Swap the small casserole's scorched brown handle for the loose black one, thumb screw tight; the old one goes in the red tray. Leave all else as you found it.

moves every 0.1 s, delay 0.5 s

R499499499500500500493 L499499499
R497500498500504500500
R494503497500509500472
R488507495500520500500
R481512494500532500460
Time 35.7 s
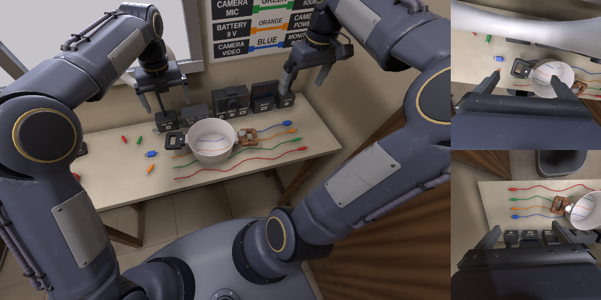C556 R555590365500600500406500467110e566533287 L456603360500600500594500533110e441541283

R474516492501543500467
R469520490501550500477
R467521490500554500500
R466522490500557500500
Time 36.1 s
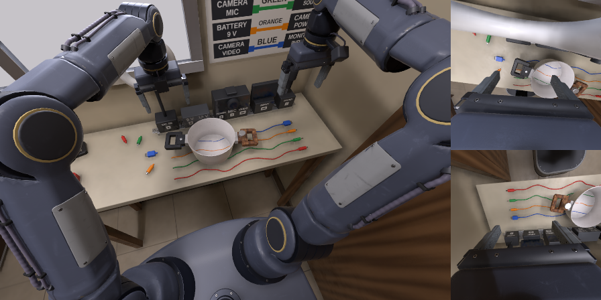C556 R553592364500600500402500480097e566533287 L456603360500600500594500533110e441541283

R466522490500558500500
R466522489500558501500
R467522489500558501500
R467522490500558500500
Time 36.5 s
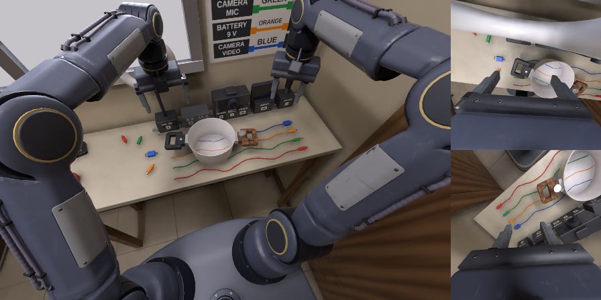C556 R541600361500600500411500545060e565532287 L456603360500600500594500533110e441541283

R469520491501553500500
R472518492501547500500
R478514492500537501500
R486508495500525501500
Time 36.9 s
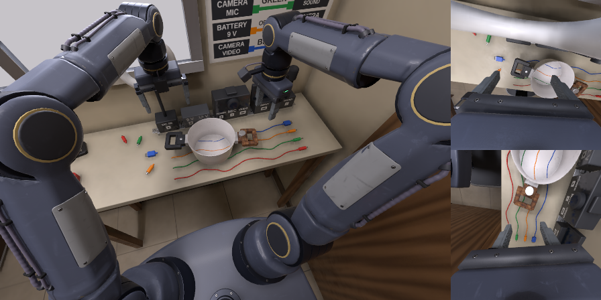C556 R528609357500600500472500596060e563533290 L456603360500600500594500533110e441541283

R492504497500514501500
R497501498500506500500
hold
R500499499
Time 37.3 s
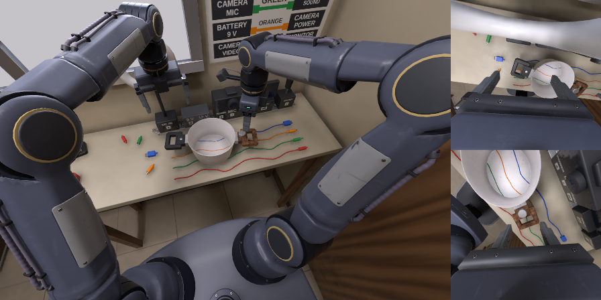C556 R516617355500600500536500593060e559533294 L456603360500600500594500533110e441541283

hold
hold
hold
R499498498
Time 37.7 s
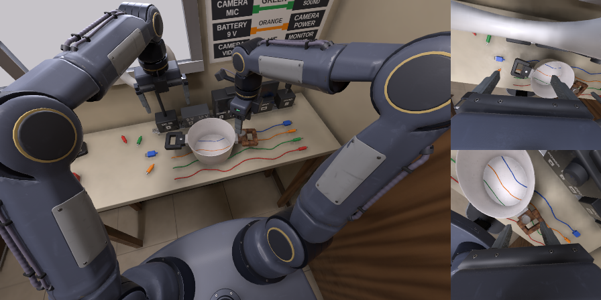C556 R515618354500600499548500588060e558533295 L456603360500600500594500533110e441541283

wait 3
R500508499501500500487
R500516499501500500476
R500523498
R500524499
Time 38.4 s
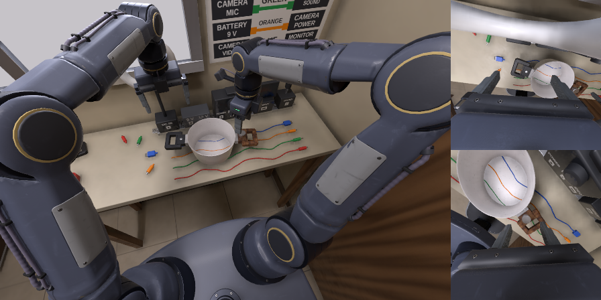C556 R514618354500600500548500588060e558533295 L456603360500600500594500533110e441541283

R500519499
R500511499
R500504499
hold
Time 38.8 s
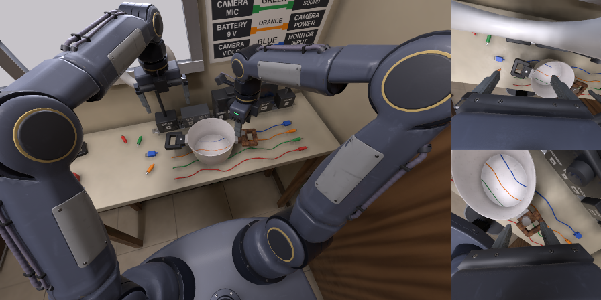C556 R514623354500600500548500588060e558533296 L456603360500600500594500533110e441541283

hold
R500499499500500500464
hold
hold
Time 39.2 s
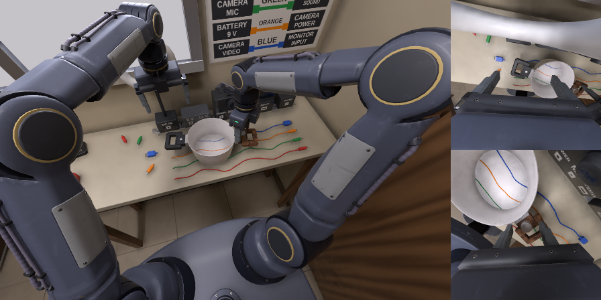C556 R514629354500600500548500588042e556534298 L456603360500600500594500533110e441541283

hold
hold
hold
R499499499500475500500
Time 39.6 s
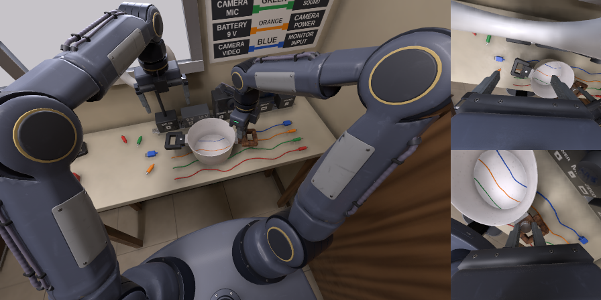C556 R514629354500600500548500588024e556534298 L456603360500600500594500533110e441541283

R499499499500451500500
R499499499500437500500
R500499499500438500500
R500499499500437500500
R500499499500437500500
R500499499500437500500
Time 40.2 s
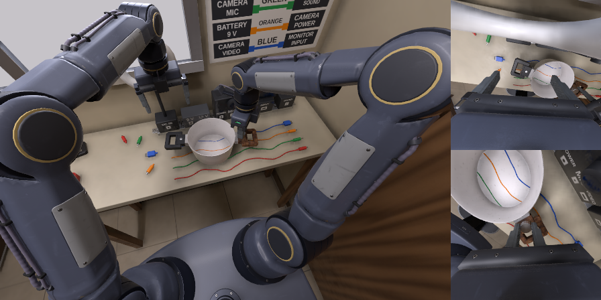C556 R514629354500600500517500598024e557534299 L456603360500600500594500533110e441541283

R500499499500438500500
R499499499500438500500e507504505
R499499499500438500500
R499499499500438500500
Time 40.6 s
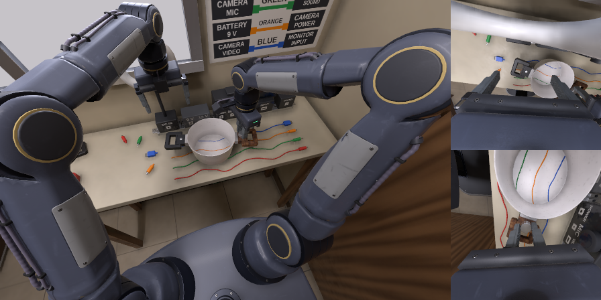C556 R514629354500600500435500576024e559535300 L456603360500600500594500533110e441541283

R499499499500438500500
R500499499500438500500
R500499499500437500500
R500499499500438500500
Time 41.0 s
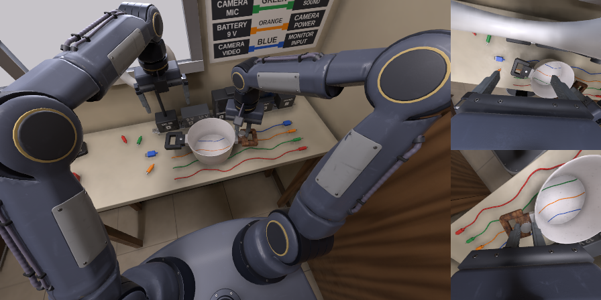C556 R514629354500600500400500498024e561536301 L456603360500600500594500533110e441541283

R500499498500439500500
R499499498500437500500
R499499499500437500500
R499499499500438500500e508505506
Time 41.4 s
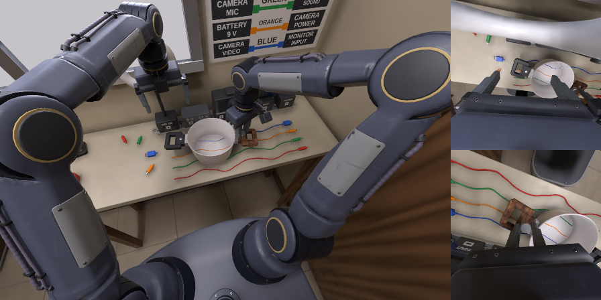C556 R514629354500600500438500422024e563537302 L456603360500600500594500533110e441541283

R499499499500438500500
R500499499500437500500
R500499499500438500500
R500499499500437500500
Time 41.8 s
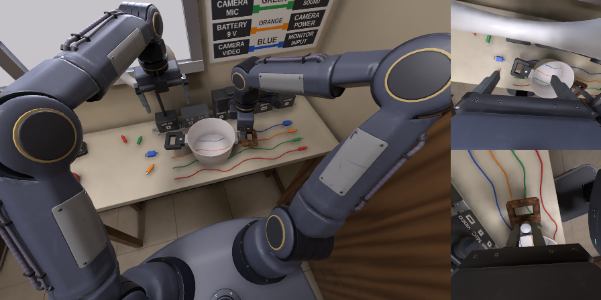C556 R514629354500600500521500402024e565538303 L456603360500600500594500533110e441541283

R500499499500441500510
R500499499500462500500
hold
hold
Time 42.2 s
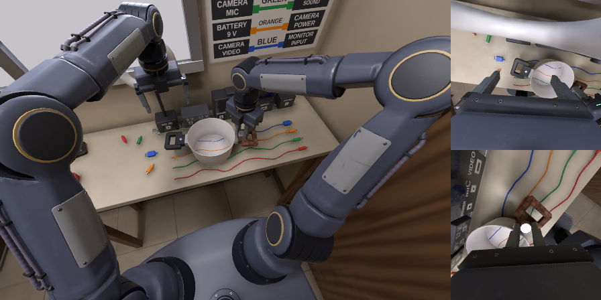C556 R514629354500600500588500453024e568540305 L456603360500600500594500533110e441541283

R499499498500504500500
R499499498500524500500
R500499499500547500500
R500499499500560500500
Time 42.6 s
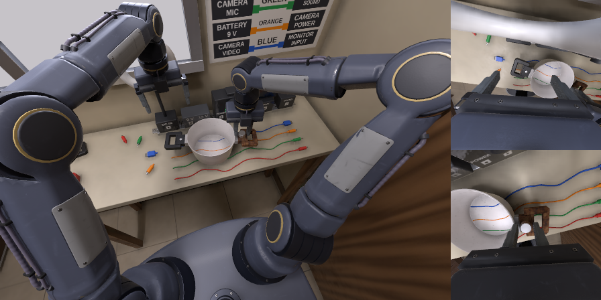C556 R514629354500600500600500508034e569541306 L456603360500600500594500533110e441541283

R499499499500562500500
R499499499500563500500
R500499499501562500500
R500499499500562500500e497498498
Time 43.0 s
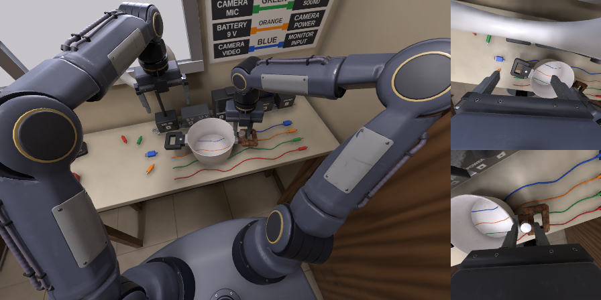C556 R514629354500600500597500475034e568540305 L456603360500600500594500533110e441541283

R500499499500562500500
R500500499500563500500
R499499499500562500500
R499499499500563500500
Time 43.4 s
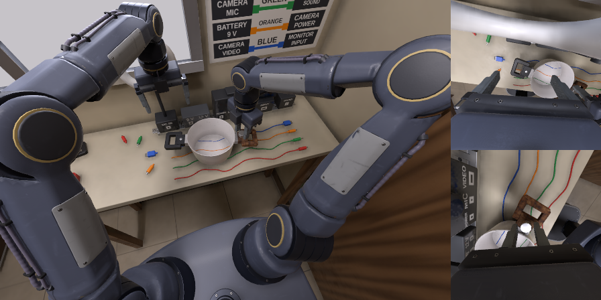C556 R514629354500600500543500410034e565538303 L456603360500600500594500533110e441541283

R500499499500562500500
R500499498500561500500
R500499499500562500500
R500499499500562500500
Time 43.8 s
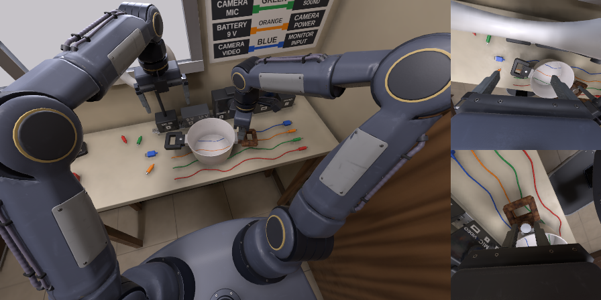C556 R514629354500600500458500409034e564537302 L456603360500600500594500533110e441541283

R500499499500563500500
R499499499500561500500
R499500499500563500500
R500500499500563500500
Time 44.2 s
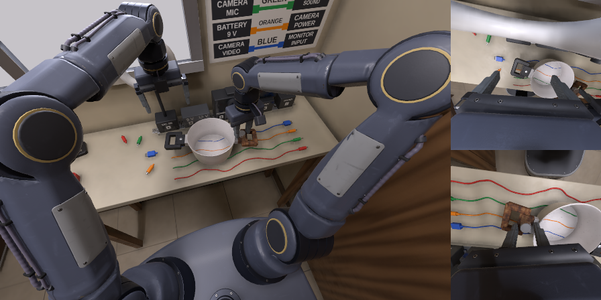C556 R514629354500600500403500475034e561536301 L456603360500600500594500533110e441541283

R500499499500563500500
R500499499500562500500
R499499499500561500500e498499500
R500499498500563500500
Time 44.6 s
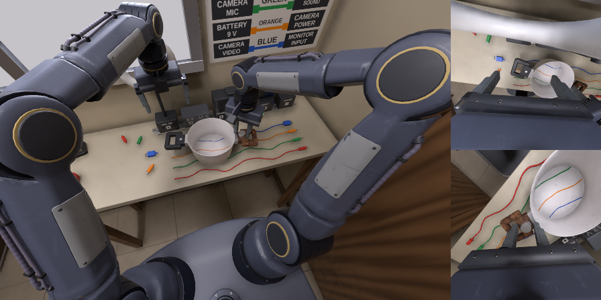C556 R514629354500600500419500559034e559535300 L456603360500600500594500533110e441541283

R500499499500558500466
R500500499501539500500
hold
R500499499
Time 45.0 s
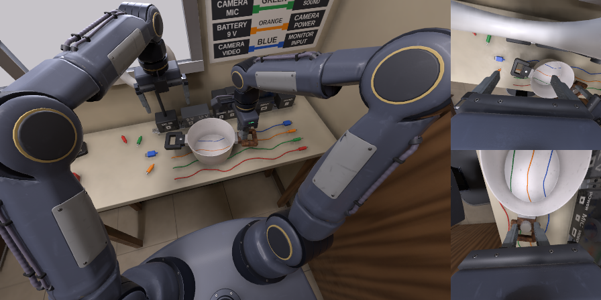C556 R514629354500600500495500600034e557534299 L456603360500600500594500533110e441541283

R499499499500500500500
hold
hold
hold
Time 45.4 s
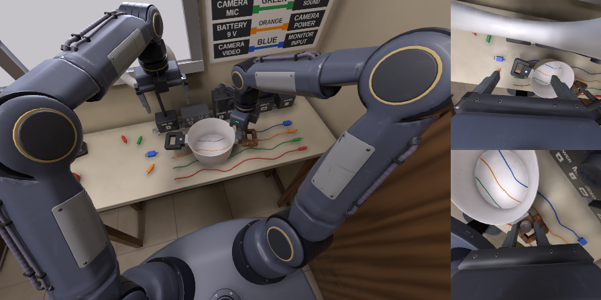C556 R514629354500600500548500588028e557534298 L456603360500600500594500533110e441541283

R499499499500475500500
R500498499500451500500
R500499499500439500500
R500499499500437500500
R499499499500436500500
R499499499500436500500
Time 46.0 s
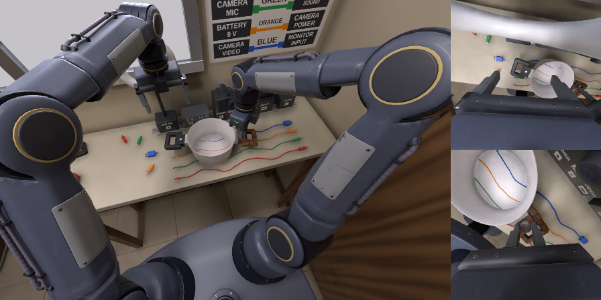C556 R514629354500600500546500589024e557534299 L456603360500600500594500533110e441541283

R499499499500437500500
R500499498500438500500
R500499498500438500500
R500498499500437500500e507504504
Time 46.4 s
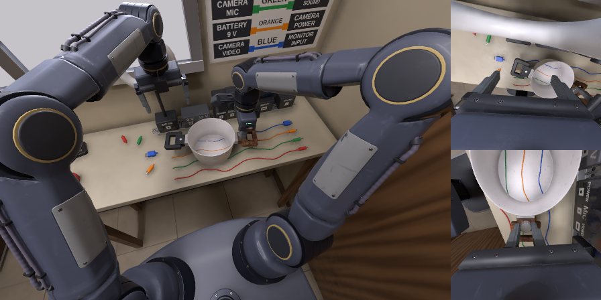C556 R514629354500600500464500593024e558534299 L456603360500600500594500533110e441541283

R500499499501437500500
R500499499501438500500
R500499499500438500500
R500499499500438500500
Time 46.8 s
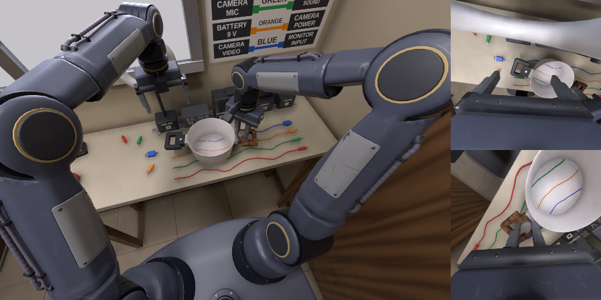C556 R514629354500600500405500532024e560535300 L456603360500600500594500533110e441541283

R500499499500437500500
R500499499500437500500
R500499499500437500500
R500499499501437500500
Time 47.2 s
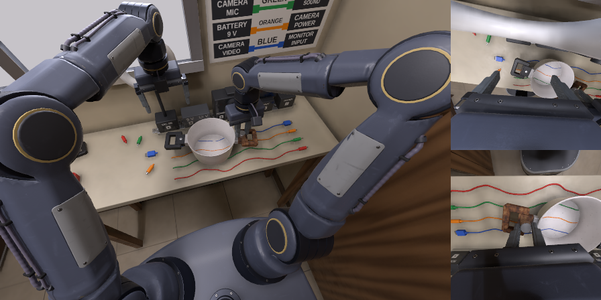C556 R514629353500600500415500447024e562536301 L456603360500600500594500533110e441541283

R500499499501437500500e508505505
R500498499501438500500
R500499499501437500500
R499499499501438500500
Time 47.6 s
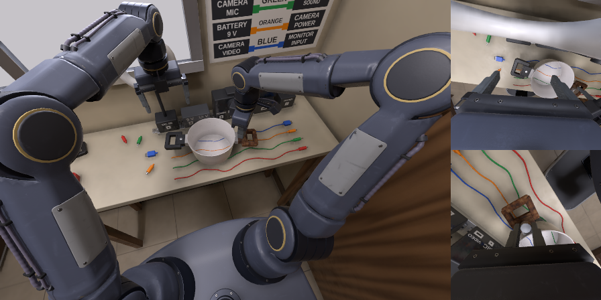C556 R514629354500600500487500401024e564537303 L456603360500600500594500533110e441541283

R499499499500438500500
R499499499500442500510
R499499499500461500500
hold
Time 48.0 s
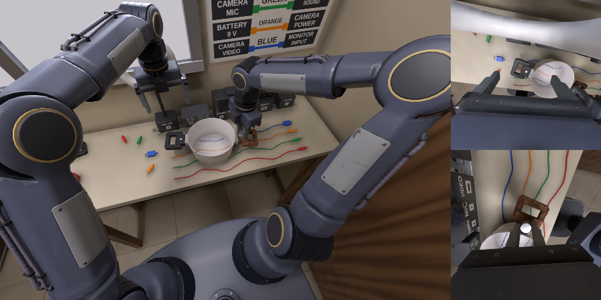C556 R515629354500600500569500427024e567539304 L456603360500600500594500533110e441541283

R499499499500497500500
R500499499500504500500
R500499499500525500500
R500499498500547500500
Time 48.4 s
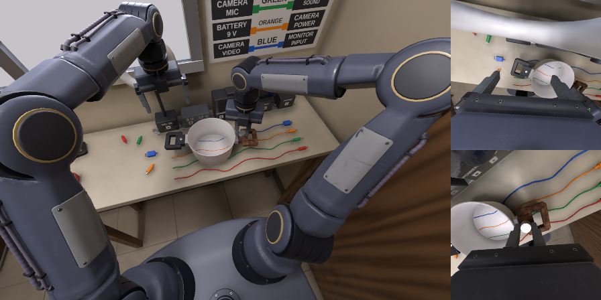C556 R514629354500600500600500502024e569541306 L456603360500600500594500533110e441541283

R500499498500560500500
R500499499500563500500
R499499500501563500500
R499499499501563500500
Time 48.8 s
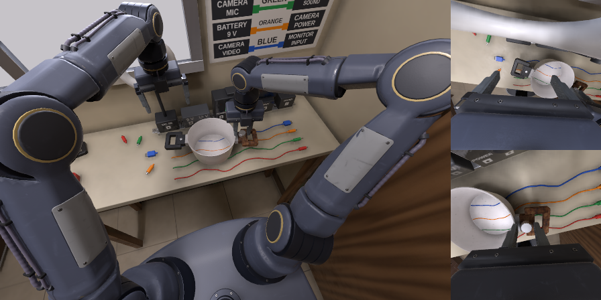C556 R514629354500600500600500503034e569541306 L456603360500600500594500533110e441541283

R500499498500563500500
R500499499500563500500e497499500
R499499499500563500500
R500500499500562500500
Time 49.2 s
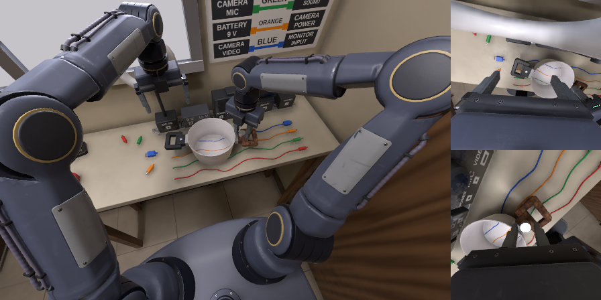C556 R515629354500600500570500429034e566539304 L456603360500600500594500533110e441541283

R500499499500562500500
R500499499500563500500
R499499499500563500500
R499499499500563500500
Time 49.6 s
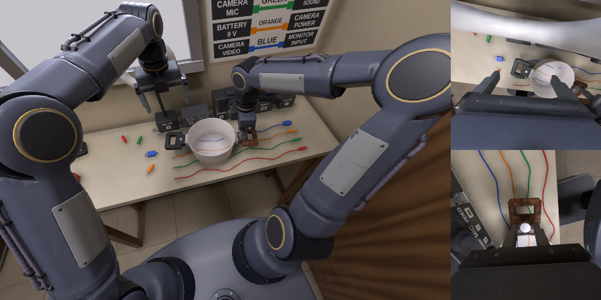C556 R514629354500600500489500401034e564537303 L456603360500600500594500533110e441541283

R500499499500562500500
R500499499500563500500
R500499499500563500500
R500499499501561500500
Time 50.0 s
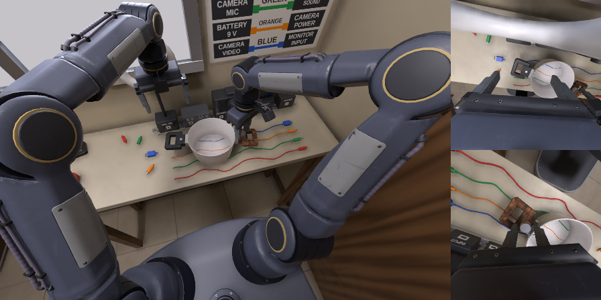C556 R514629354500600500416500445034e562536301 L456603360500600500594500533110e441541283

R500500499501562500500
R499500498500563500500
R499499499500562500500
R500499499500562500500
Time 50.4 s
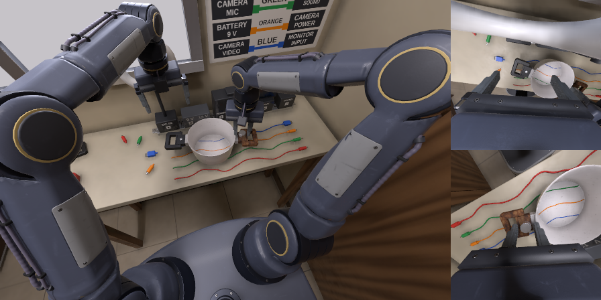C556 R514629354500600500405500530034e560535300 L456603360500600500594500533110e441541283

R500499499500562500500
R500499499500559500466e499499500
R500499499501537500500
hold
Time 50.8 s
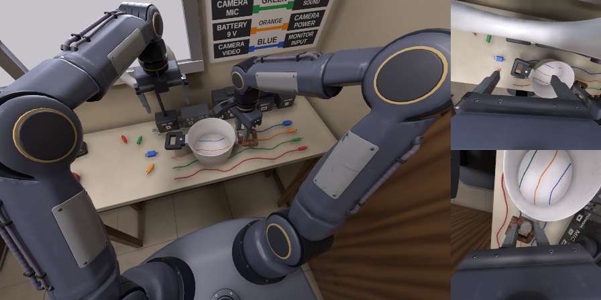C556 R514629354500600500463500593034e558534299 L456603360500600500594500533110e441541283

R500500499500502500500
R499499499500500500500
hold
hold
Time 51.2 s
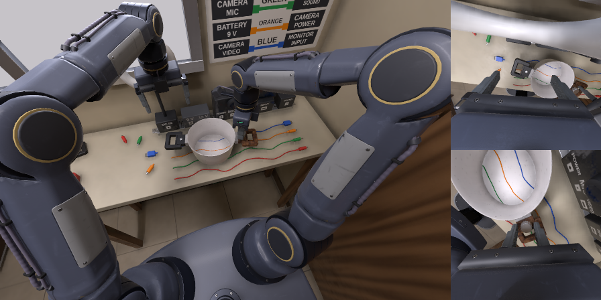C556 R514629354500600500543500590034e557534299 L456603360500600500594500533110e441541283

hold
R499499499500475500500
R499499499500451500500
R499499499500438500500
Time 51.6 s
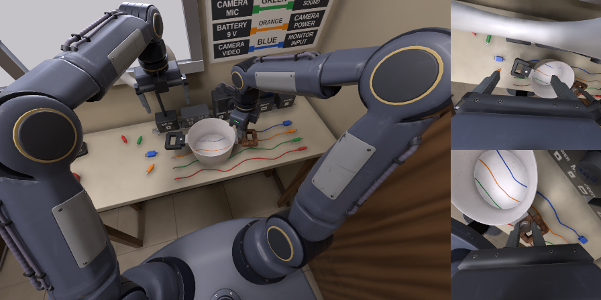C556 R514629354500600500548500588024e557534299 L456603360500600500594500533110e441541283

R500499499500437500500
R500499499500436500500
R500499499500438500500
R500499499500438500500
R499499499500437500500
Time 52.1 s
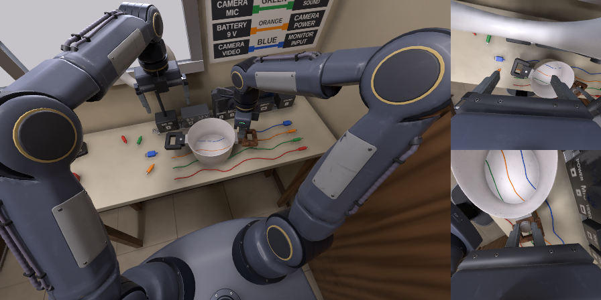C556 R514629354500600500497500600024e558534299 L456603360500600500594500533110e441541283

R499499499500438500500
R499499499500439500500
R499499499500437500500
R499499499500437500500
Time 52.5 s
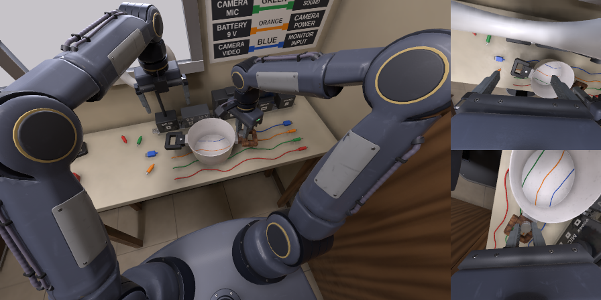C556 R514629354500600500420500560024e560535300 L456603360500600500594500533110e441541283

R500499499500437500500
R500499498500439500500e507505505
R500499498500438500500
R500499499500438500500
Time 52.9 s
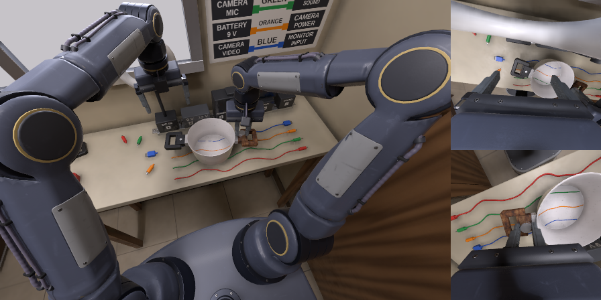C556 R514629354500600500403500477024e561536301 L456603360500600500594500533110e441541283

R499499499500437500500
R499499499500437500500
R499499499500437500500
R499499499500438500500
